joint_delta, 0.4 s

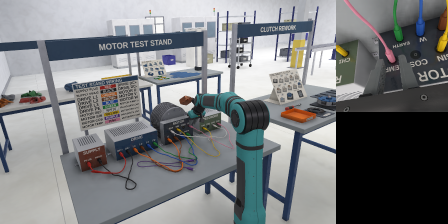R joints 20 1 103 12 45 -23, 745 -208 131, 53 -3 -85, 5 100 0, 24. Base. Camera -437 643 735, 82 -46 -33, -51 -86 -5

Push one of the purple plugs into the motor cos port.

R413432561253511964500
